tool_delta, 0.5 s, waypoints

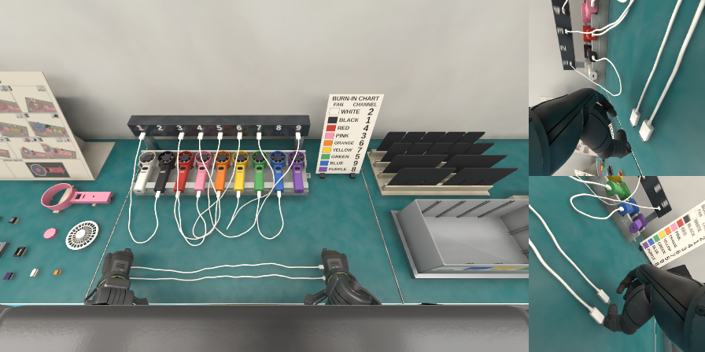R 187 668 126, 21 98 0, -3 0 100, 12, tips 14 22 90, 14 57 92, 5 37 62, -8 33 56, -18 33 50. L -426 660 126, -67 74 4, -5 1 -100, 15, tips 14 -20 90, 14 -59 92, 6 -36 63, -9 -34 56, -18 -33 50. Base. Head 0 56. Camera 695, 0 83 56, 100 0 0

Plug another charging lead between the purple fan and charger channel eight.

R501500504500500502501t500500500m499500500r500500500l500500500 L504500507499499499501t500500500i500501500m500500500r500500499l501500500 B500500500
